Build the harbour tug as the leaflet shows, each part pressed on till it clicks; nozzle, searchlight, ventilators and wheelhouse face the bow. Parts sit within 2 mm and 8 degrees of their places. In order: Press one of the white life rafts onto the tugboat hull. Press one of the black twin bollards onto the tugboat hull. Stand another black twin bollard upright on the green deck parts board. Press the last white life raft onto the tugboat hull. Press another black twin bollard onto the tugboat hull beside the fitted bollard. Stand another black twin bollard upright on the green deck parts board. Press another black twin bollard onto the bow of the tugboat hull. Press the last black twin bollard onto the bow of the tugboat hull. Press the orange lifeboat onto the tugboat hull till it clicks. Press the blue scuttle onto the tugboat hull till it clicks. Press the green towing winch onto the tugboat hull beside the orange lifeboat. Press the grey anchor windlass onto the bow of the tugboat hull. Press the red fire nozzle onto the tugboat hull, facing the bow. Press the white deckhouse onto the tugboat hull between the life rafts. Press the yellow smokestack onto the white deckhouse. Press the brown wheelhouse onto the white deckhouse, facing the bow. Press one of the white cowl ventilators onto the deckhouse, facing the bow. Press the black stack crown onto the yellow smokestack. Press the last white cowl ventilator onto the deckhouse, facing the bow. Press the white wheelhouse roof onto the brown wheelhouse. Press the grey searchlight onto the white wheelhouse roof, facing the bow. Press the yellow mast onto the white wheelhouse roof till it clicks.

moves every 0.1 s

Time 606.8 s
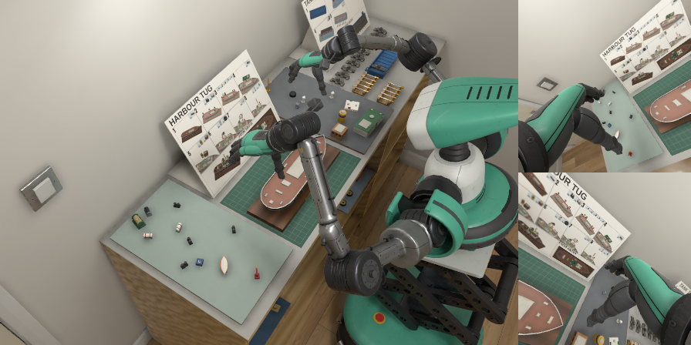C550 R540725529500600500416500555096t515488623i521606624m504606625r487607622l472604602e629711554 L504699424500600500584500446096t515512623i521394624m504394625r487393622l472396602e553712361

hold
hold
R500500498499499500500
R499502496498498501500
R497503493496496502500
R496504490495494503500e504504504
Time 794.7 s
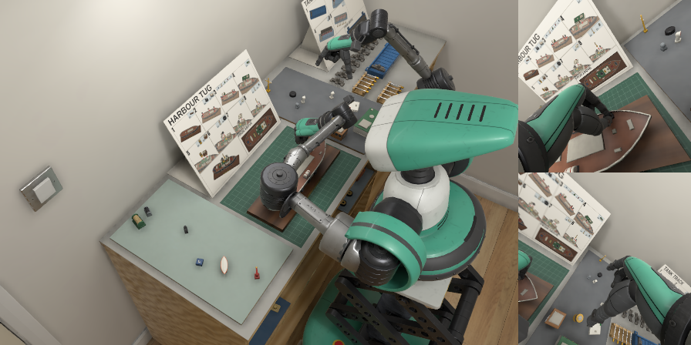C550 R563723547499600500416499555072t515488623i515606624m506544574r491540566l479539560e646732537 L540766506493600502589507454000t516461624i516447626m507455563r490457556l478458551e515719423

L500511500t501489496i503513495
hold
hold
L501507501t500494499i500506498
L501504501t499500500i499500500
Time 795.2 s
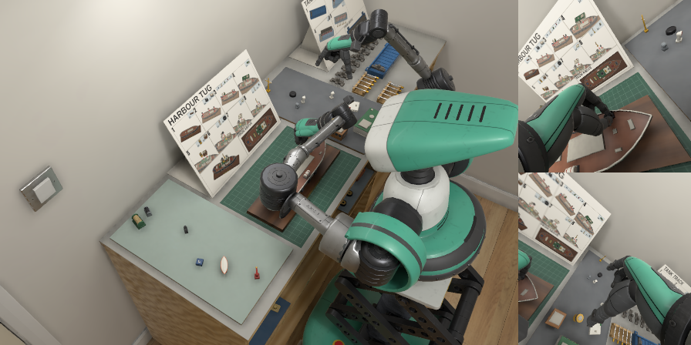C550 R563723546500600500416499555072t515488623i515606624m506544574r491540566l479539560e646732537 L540766505493600502589507454000t516462624i518447626m507455563r490457556l478458551e515720423

L502502500t499501500i499499500
L501500500t500501500i499498500
L501499500t500502500i499498500
L501498500t500503500i499497500
L500492499t500510500i499488499m500502503r500500503l500501503
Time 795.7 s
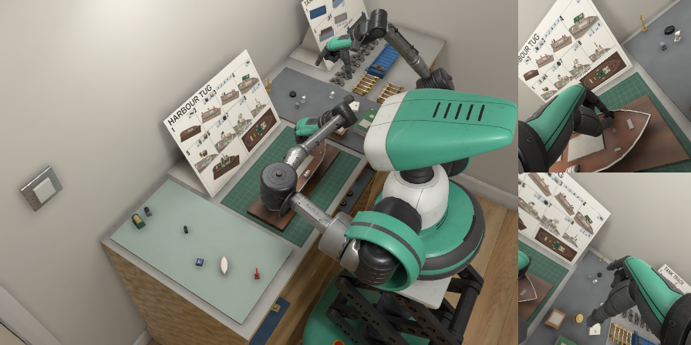C550 R563723547500600500416500555072t515488623i515606624m506544574r491540566l479539560e646732537 L540766506493600501589506454000t516464624i516445626m507455563r490457556l478458551e515719424

L496487496500501500500i499485499m500502505r500501504
L487486489501505500500t500506500i499489499m500501507r500502507l501502506e486491483
L477489481502511500500i499497500l500501503e474492466
L464492472502520500500m500499506r500500504l500500503
L457494465503527501500i500502501m500500502r500500502l500500502
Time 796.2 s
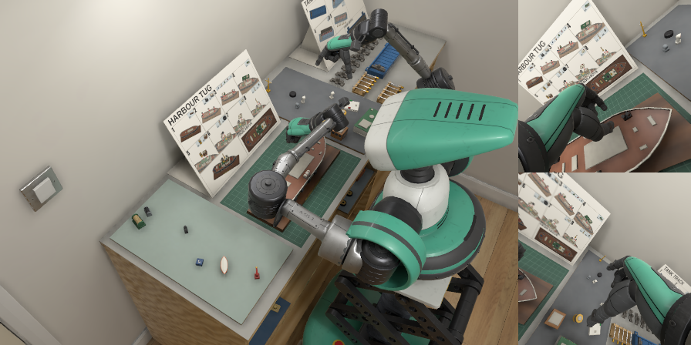C550 R563723547499600500416499555072t515488623i515605624m506544574r491540566l479539560e646732537 L531760499494600504580507441013t516473624i515432625m507457571r490459563l478460556e506716411

L455497462503530502500m500500502r500500502
L456498463503531502500m499500502e477507416
L458499465503532502500r500500501l501500501e488506420
L459500466503532502500r500501501
L460502467502532502500
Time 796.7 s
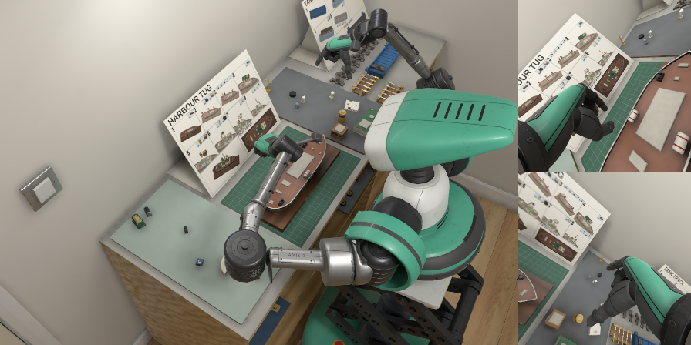C550 R563723547499600500416500555072t515488623i515606624m506544574r491540566l479539560e646732537 L510759481495599512537513408013t516473624i515433626m506457574r490459565l479460559e496720370

L459502468502532503500l500501501
L459502468503531504500
L459503468503531504500
L459504468502531505500
L459504469502532505500
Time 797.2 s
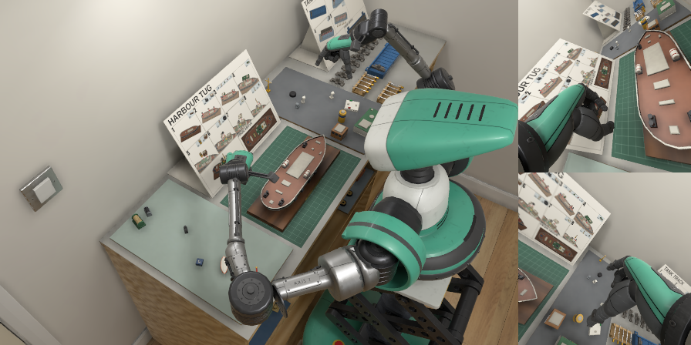C550 R563723547499600500416500555072t515488623i515606624m506544574r491540566l479539560e646732537 L489761464496598518482517403013t516473624i515433626m506457574r490460566l479461560e500724350

L459505468501532506500
L460506468501532506500
L460506467501532506500e496505514
L458508467501532507500e494502521
L456510466501532508500e492499529
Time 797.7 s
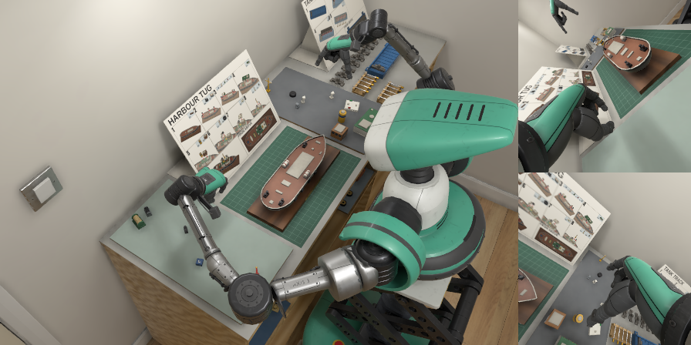C550 R563723547500600500416500555072t515488623i515606624m506544574r491540566l479539560e646732537 L471763449497597524436516424013t516473624i515433626m506457574r490460566l479461560e499728353

L456512465500532508500e492498535
L458514466499529507500e493496539
L463517470499525507500e494496542
L474517479499518505500
L485515487499512503500
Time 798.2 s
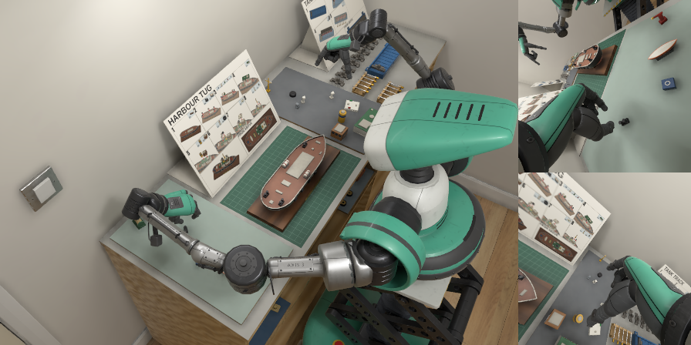C550 R563723547500600500416500555072t515488623i515606624m506544574r491540566l479539560e646731537 L449770432497596528406507466013t516473624i515433626m506457574r490460566l479461560e496727371

L494510494
L498504498498502501500
hold
hold
L501499501
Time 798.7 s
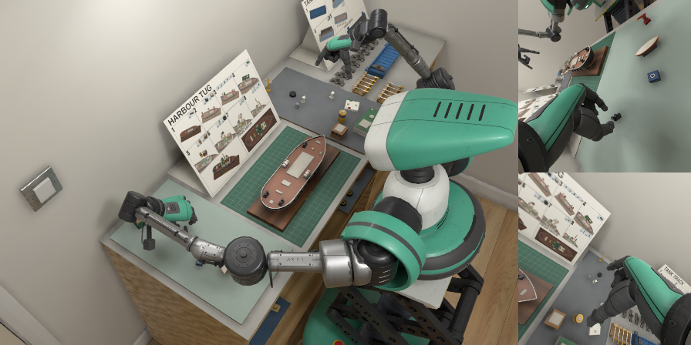C550 R563723547500600500416500555072t515488623i515606624m506544574r491540566l479539560e646732537 L447773430497596527405505471013t516473624i515433626m506457574r490460566l479461560e496727375

L501501501t499497501i500506500
L501505500
L500510500t499496500i500506499
L500512499500499501500t500494500i501507500
L501512500t500494500
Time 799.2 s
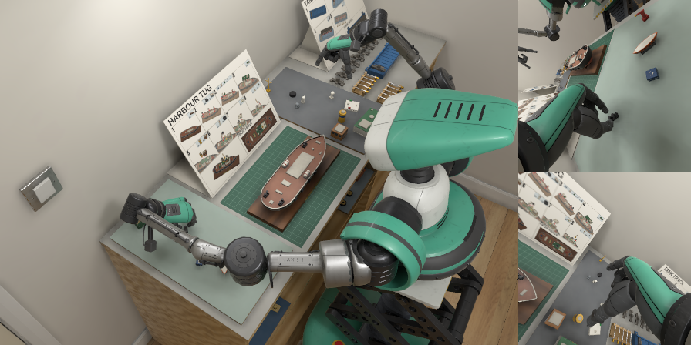C550 R563723547500600500416500555072t515488623i515606624m506544574r491540566l479539560e647732537 L447776430496596527405505470005t515468625i516440625m506457574r490460566l479461560e496729375

L500509499i500505500
L500505500t500495500i500506500
Lt500494500i500506500
Lt500497499i500503499
Lt501494498i501506498m500500499
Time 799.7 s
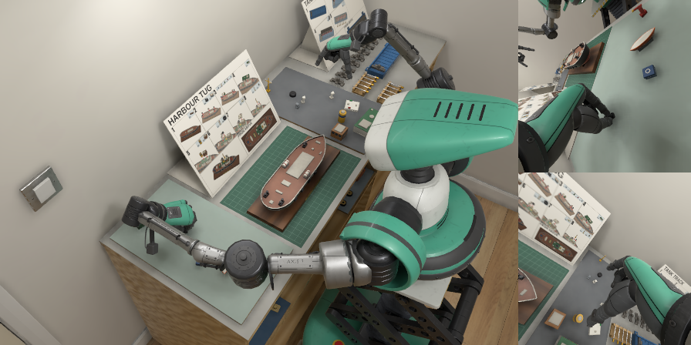C550 R563723547500600500416500555072t515488623i515606624m506544574r491540566l479539560e646732537 L447779430496596527405504470000t515463625i516446626m506457574r490460566l479461560e496730374

Lt501492497i501508497m501500497r500499498l500499498
Lt501491497i501509497r500500497l501500497
Lm500500497r500500497l501500497
Lt501491497i502510497m500500497r500500497l500500498
Lt501490497i502511496m500500497r500500497l500500498
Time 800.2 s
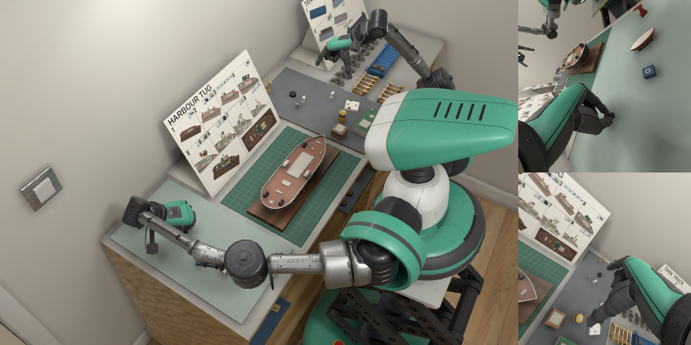C550 R563723547500600500416500555072t515488623i515606624m506544574r491540566l479539560e646732537 L447779430496596527405504470000t515462624i516446626m506456570r490460563l479461556e496730374

Lt501489497i502512496m500500497r500500497l500499498
Lt502488496i502513495m500500497r500500497l501499498
L500498500t502486495i502513495m500500497l501499498
L502490501
L507480504500502500500t502486495i503514495m500499497r500499498l500499498
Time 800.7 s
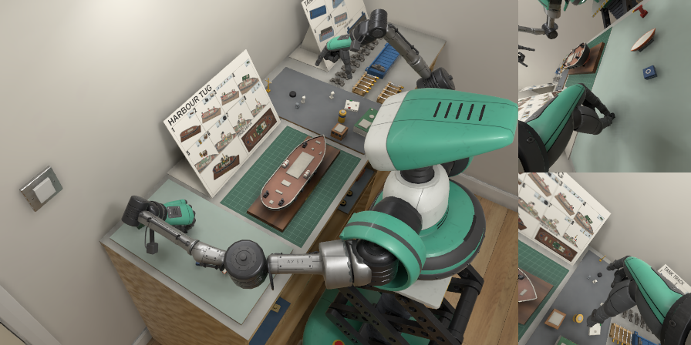C550 R563723547500600500416500555072t515488623i515606624m506544574r491540566l479539560e646732537 L447778430496596527405504470000t515462624i516447626m506456566r490460559l479460553e496730374

L520469512500505500500
L533465521500508500500t501490497i501510496e499490488
L546468530500511500500t501492498i499508497r499499499e500492490
L554475534500512499500t502491497i500509496e500495496
L559481537500513499500t503489496i502510496r499499499l500500499e500498503
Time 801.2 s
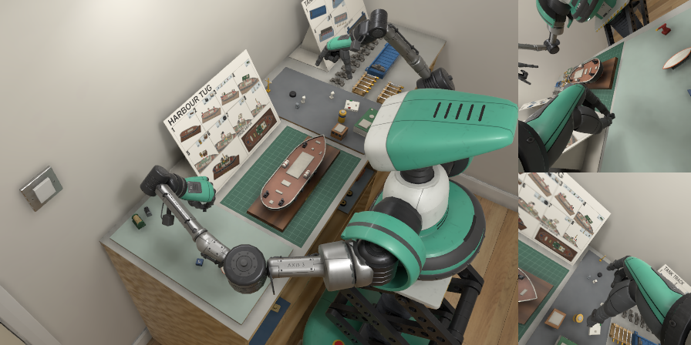C550 R563723547500600500416500555072t515488623i515605624m506544574r491540566l479539560e646732537 L465763442499596526401504484000t515462625i516447626m506455563r490459557l479459552e496726369

L559486538501514499500t503487496i502512496r500499499e500499511
L560490538501515499500t502486495i502513495e500502518
L560492538501515499500i502514494r500499499e500501524
L561494538500515499500e501501530
L560495538500515500500e503500535
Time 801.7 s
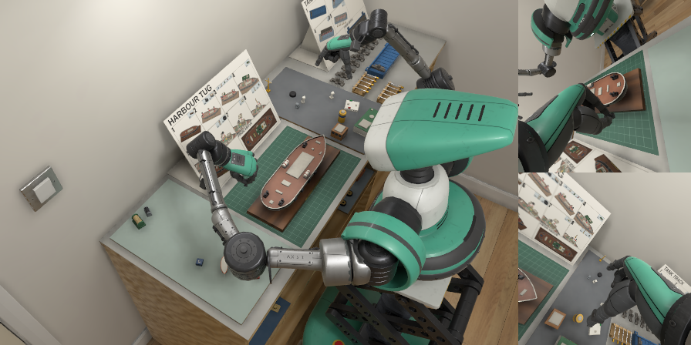C550 R563723547500600500416500555072t515488623i515606624m506544574r491540566l479539560e646732537 L496758461506596526401504510000t515461624i516447625m506455563r490457556l478459551e496726379

L560497538500515500500t502488496i502512496m500499499e506500539
L560499538501514500500t503490497i502510497e508499542
L560501538501514499500t502494498i501507498m500500501e512500545
L560502538500514499500t502493498r500500501l500500501e516501548
L559503538500513500500m500501502r500500502e521500550
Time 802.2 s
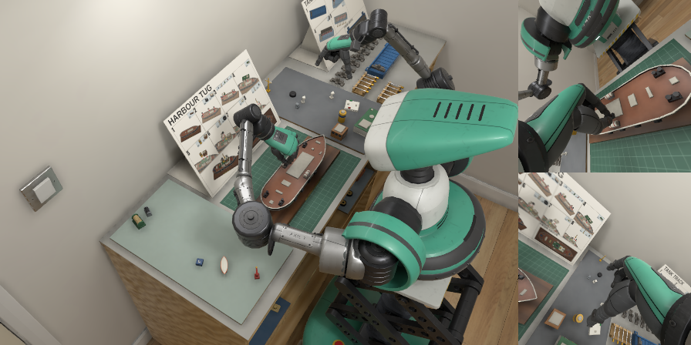C550 R563723547500600500416500555072t515488623i515606624m506544574r491540566l479539560e646732537 L527758481513597523406504535000t515462625i516447626m506455564r490457556l478459551e501725401

L558506537501512500500l500500502e525500548
L552507533501511500500t502491497i502508497e527500543
L544508527501509500500t502490497i502509497l501500500e525500535
L530509518500505500500t502488496i502510496m500500499r500500499e518498523
L518508511501503500500t502488496i501512496l500500499e510494513
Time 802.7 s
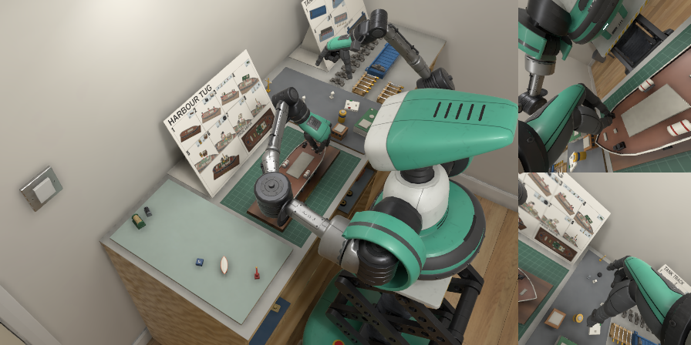C550 R563723547500600500416500555072t515488623i515606624m506544574r491540566l479539560e646732537 L551762496516597520414504550000t515462624i517447626m506456565r490458558l478459552e513725421

L508505505501501499500t502486496i501513495m500499498r500499498e504495505
hold
Lt502490497i501509497l500500499
Lt502493498i501506498m500500501r500501500l501500500
Lm500501502r500501501l501500501
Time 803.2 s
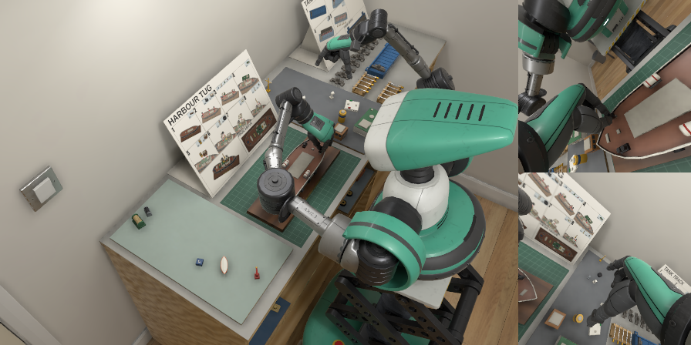C550 R563723547500600500416500555072t515488623i515605624m506544574r491540566l479539560e646732537 L553763498517596521414504551000t515462625i516447626m506455563r490457556l478459551e514724423

Lr500501502
Lm500501502
hold
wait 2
L500500500
hold
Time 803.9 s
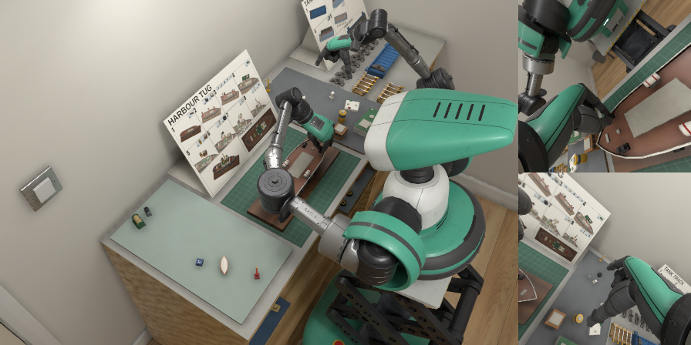C550 R563723547500600500416500555072t515488623i515606624m506544574r491540566l479539560e646732537 L553763498517596521414504551000t515462625i516447626m506456566r490458558l478459552e514724423

hold
hold
hold
hold
hold
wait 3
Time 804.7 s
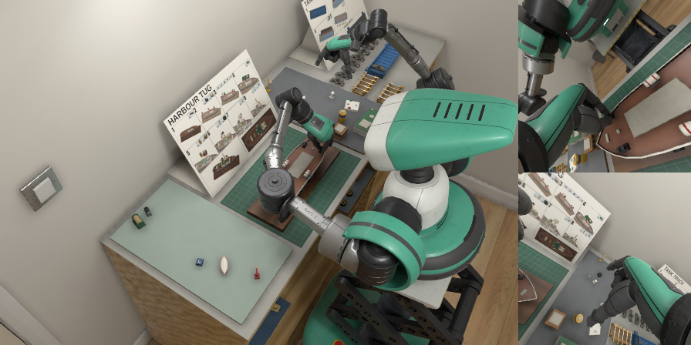C550 R563723547500600500416500555072t515488623i515606624m506544574r491540566l479539560e646732537 L553763498517596521414504551000t515462625i516447626m506456566r490458558l478459552e514724423

hold
hold
hold
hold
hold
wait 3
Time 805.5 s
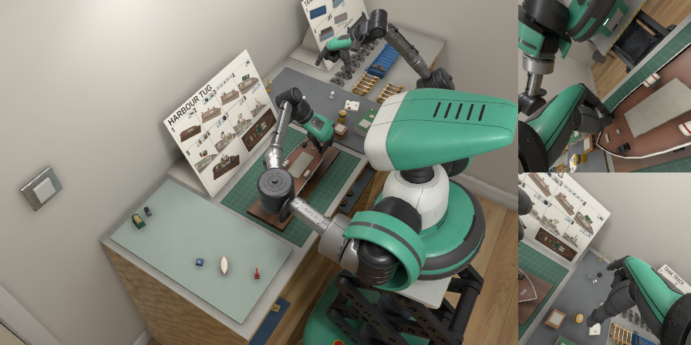C550 R563723547500600500416500555072t515488623i515606624m506544574r491540566l479539560e646732537 L553763498517596521414504551000t515462625i516447626m506456566r490458558l478459552e514724423

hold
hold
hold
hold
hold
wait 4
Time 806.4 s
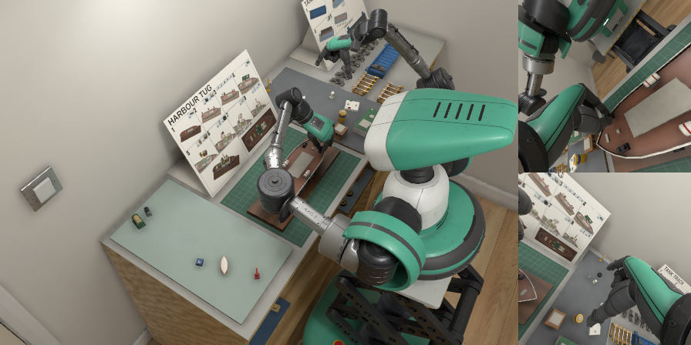C550 R563723547500600500416500555072t515488623i515606624m506544574r491540566l479539560e646732537 L553763498517596521414504551000t515462625i516447626m506456566r490458558l478459552e514724423

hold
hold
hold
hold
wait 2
L500501500496500500500
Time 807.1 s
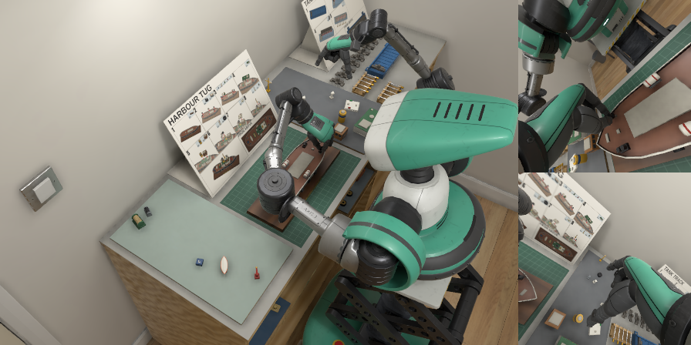C550 R563723547500600500416500555072t515488623i515606624m506544574r491540566l479539560e646732537 L553763498517596521414504551000t515462625i516447626m506456566r490458558l478459552e514724423

L499502500493501499500e509496509
L499504501
L500504500e502495503
L500505499
L500504499
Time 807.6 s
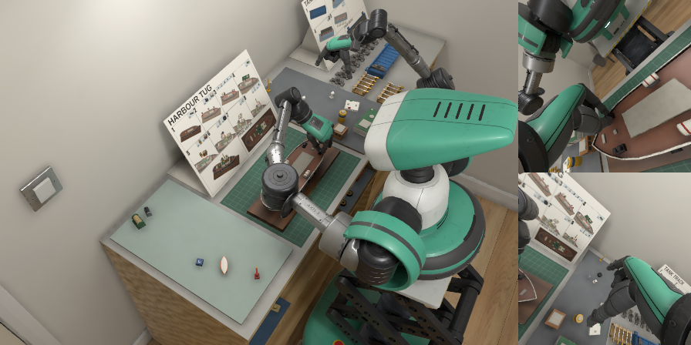C550 R563723547500600500416500555072t515488623i515605624m506544574r491540566l479539560e646732537 L553765498518597514415508551000t515462625i516447626m506456566r490458558l478459552e517722425

L500505500
L500507500t501492497i501509497
L500510500t501491497i502510497m500499499
L500512500t502489496i502511496m500499498r500499499l500500499
Lt501488496i502513495
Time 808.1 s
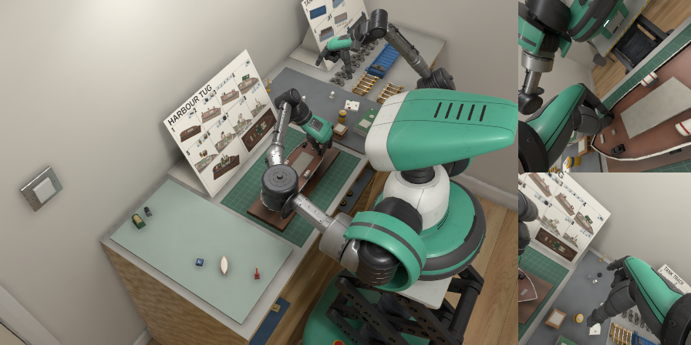C550 R563723547500600500416499555072t515488623i515606624m506544574r491540566l479539560e646732537 L553766498518597515415508551000t515462624i516447626m506455565r490458558l478459552e517723425

Lt502487496i503514495r500499498
Lt502486495m500500499
Li502514494
Lt501489497i501511496
L499508500t500496499i500504499
L499504501t501500500i501499500m500500501
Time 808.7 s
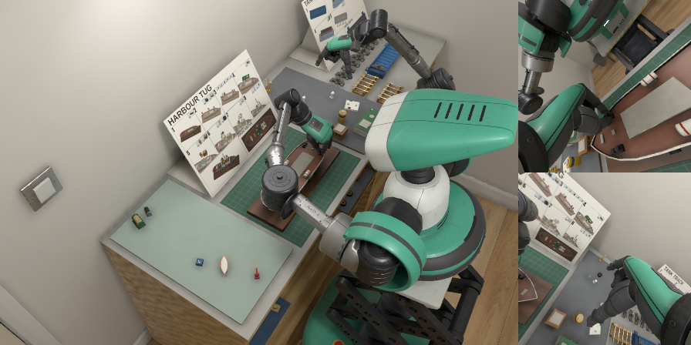C550 R563723547500600500416500555072t515488623i515606624m506544574r491540566l479539560e646732537 L553766498518597515414508551000t514461624i517447626m506455563r490457556l478459551e517723425

L499501501t501501500i501499500
L499500501t501502500i501498500
L498499500t500503500i500497500
L498498500t499505500i499492500m500500501r500501501l500500501
L497493499t499511500i498484498m500501505r500502504l500500503
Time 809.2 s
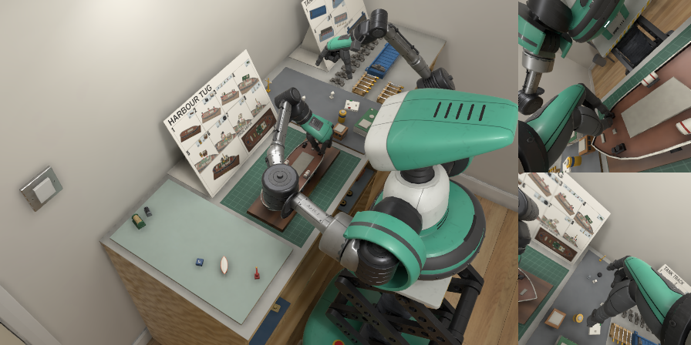C550 R563723547500600500416500555072t515488623i515606624m506544574r491540566l479539560e646732537 L553766498518597515415508551000t515464624i517446626m506455564r490457556l478459551e517723425

L496488496t500515500i498478495m500501507l500501503
L491486487500499500500t500511500i498483498m500502505r500503504l501502506e488492487
L483488476499497500500t500505500i499494501m500500505r500501505e479493476
L471492463498494500500t500501500i500502502e469496460
L463494452498492500500m500500503r500499503l500500502e465499448
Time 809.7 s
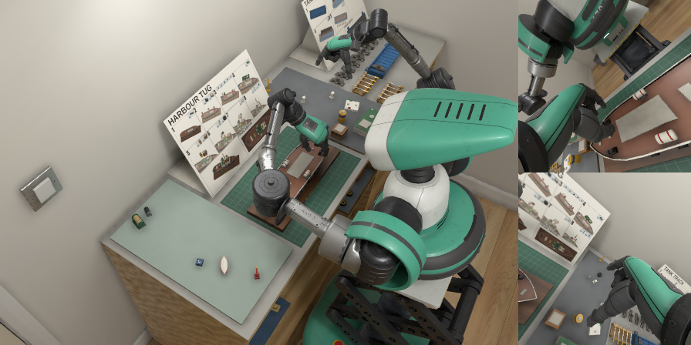C550 R563723547499600500416499555072t515488623i515606624m506544574r491540566l479539560e646732537 L546760489517598515412508548022t515478625i515426625m506456573r490460564l479461558e509720416

L458497445498491501500r500500502e467501439
L457498443498490501500i500501500e473500435
L457500443497489500500e480501435
L457502443496489500500e487501436
L457503443495489501500r500500501e493501439
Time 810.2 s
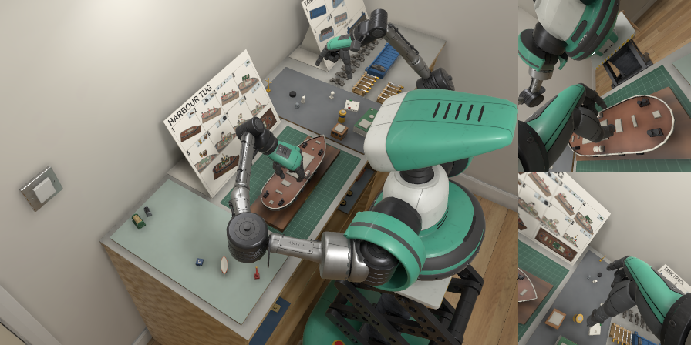C550 R563723547500600500416500555072t515488623i515605624m506544574r491540566l479539560e646732537 L526759463513598515406508532021t515478625i515428625m506457574r490460565l478461559e496720383

L457504443495488501500e498501443
L456505444494488501500e503501445
L456506444494489501500e506500451
L456507444494489501500e509501455
L457509444494489501500e510502460
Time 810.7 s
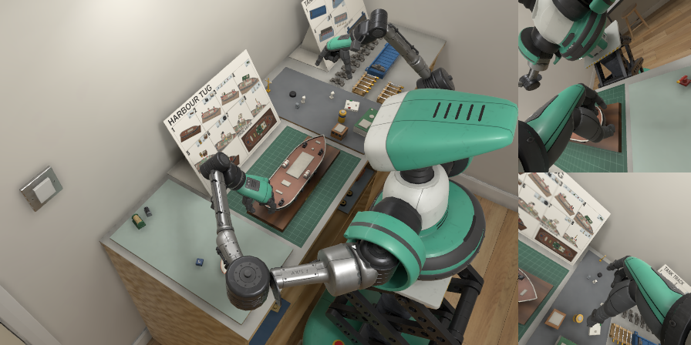C550 R563723547500600500416500555072t515488623i515605624m506544574r491540566l479539560e646732537 L502762432509599509401508510021t515478625i515428625m506457574r490460566l478461559e498721356

L456510444493490502500e511501466
L457513445494490502500e511502470
L461515451495492502500e509502478
L467518457495493501500e507503484
L476518470496495501500
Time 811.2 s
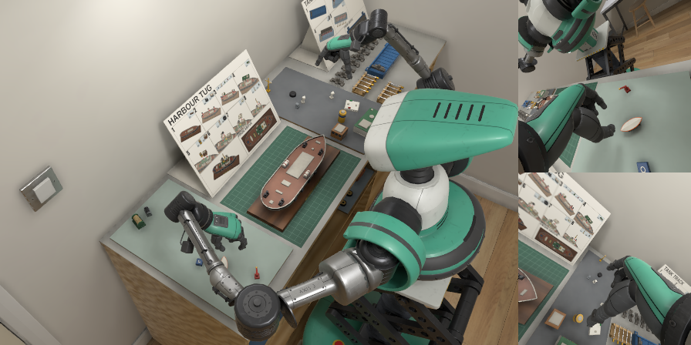C550 R563723547500600500416500555072t515488623i515606624m506544574r491540566l479539560e646732537 L482769405507600502400507493021t515479625i515428625m506457574r490460566l478461559e503722341

L485517481
L494511492499499501500
L498504497
hold
hold
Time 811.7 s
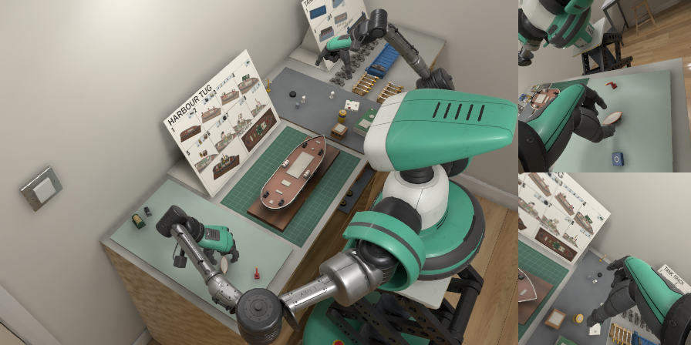C550 R563723547500600500416500555072t515488623i515606624m506544574r491540566l479539560e646732537 L478773400506600500401506490021t515479625i515428625m506457574r490460566l478461559e504723340

hold
L500504501t501495500i500503500
L500509501i500504500
L500513500500501500500t500495500i500504500
L500513500t500495500i500504500
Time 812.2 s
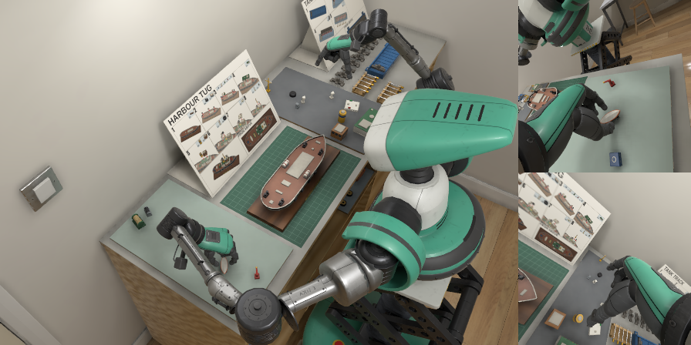C550 R563723547500600500416500555072t515488623i515605624m506544574r491540566l479539560e646732537 L478777400506600500401506491014t515473625i515431625m506457574r490460566l478461559e504724340

L500511500t500495500i500504500
L500507500t500495500i500504500
Lt500496500i500504500
L501501500t500495500i500504500
Lt500495500i500504500
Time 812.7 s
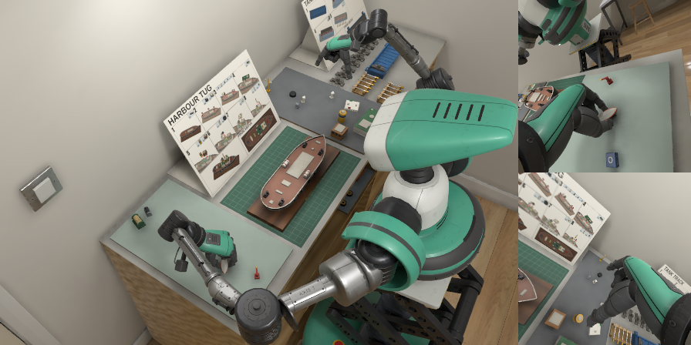C550 R563723547500600500416500555072t515488623i515606624m506544574r491540566l479539560e646732537 L478780400505600500401505491005t515467625i516437625m506457574r490460566l478461559e504725341

Lt500495500i500504500
Lt500498499i500501500
Lt500491497i501507498m500500499r500500499
Lt501484494i502514495m500500497r500500497l501500497
Lt502480492i503519492
Lt502481493m500500497r500500497
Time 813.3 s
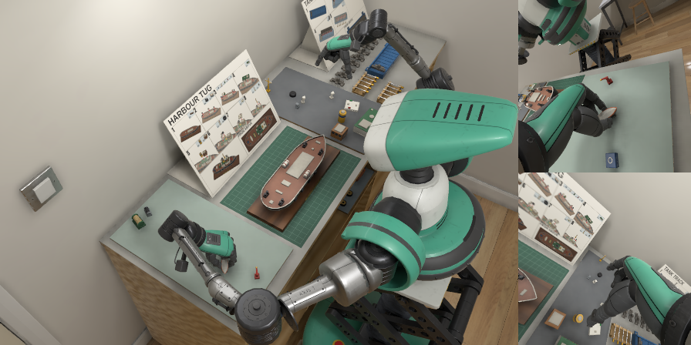C550 R563723547500600500416500555072t515488623i515606624m506544574r491540566l479539560e646732537 L478780400505600500401505491001t515464624i515439625m507457572r490460564l479461558e504725341

Li503518493m500500497r500500497l500500498
Lm500500497l500500498
L500494500m500500497r500500497l500499498
L501485501500499500500
L505474508500495500500m500500497r500500497l500499498
